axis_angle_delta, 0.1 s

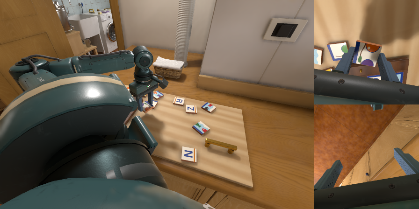R 292 -287 1223, 0 0 -100, 0 100 0, 110. L 253 482 977, -1 -1 -100, -96 -29 1, 49. Base. Head 60 41. Camera 72 73 1369, 38 65 -66, 86 -50 0

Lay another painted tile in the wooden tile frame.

right position: 0.0 0.0 0.0
left position: -2.5 5.7 0.0; rotation: 0.00 0.00 1.00 6.0; gripper: 4.2
base: 0.0 0.0 0.0
head: -0.1 0.0
